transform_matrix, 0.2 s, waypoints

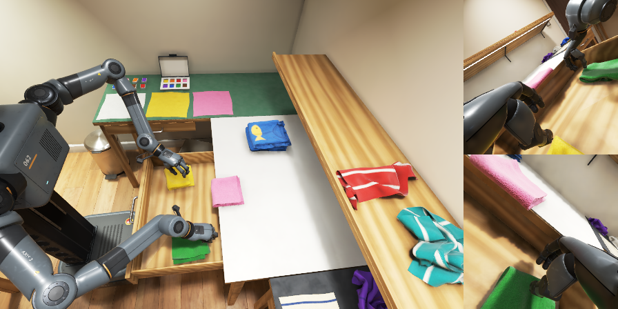R 641 -223 736, 1 0 -100, 100 -1 1, 34, tips 17 21 124, 26 72 124, 6 72 125, -13 40 67. L 547 78 801, 32 -19 -93, -80 47 -37, 45, tips 17 -16 123, 26 -77 124, 6 -77 125, -13 -40 66. Base. Camera 656 -577 1721, 14 62 -77, 99 -15 5
right matrix: 0.013 1.000 0.010 0.641 1.000 -0.013 0.000 -0.223 0.000 0.010 -1.000 0.736; gripper: 0.034; thumb: 0.017 0.021 0.124; index: 0.026 0.072 0.124; middle: 0.006 0.072 0.125; ring: -0.013 0.040 0.067
left matrix: -0.508 -0.801 0.316 0.547 -0.861 0.470 -0.193 0.078 0.006 -0.370 -0.929 0.801; gripper: 0.045; thumb: 0.017 -0.016 0.123; index: 0.026 -0.077 0.124; middle: 0.006 -0.077 0.125; ring: -0.013 -0.040 0.066
base: 0.000 0.000 0.000

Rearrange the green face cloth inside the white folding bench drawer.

right matrix: 0.013 1.000 0.001 0.642 1.000 -0.013 0.000 -0.223 0.000 0.001 -1.000 0.722; thumb: 0.017 0.022 0.124; index: 0.026 0.072 0.125
left middle: 0.006 -0.078 0.125; ring: -0.013 -0.040 0.067
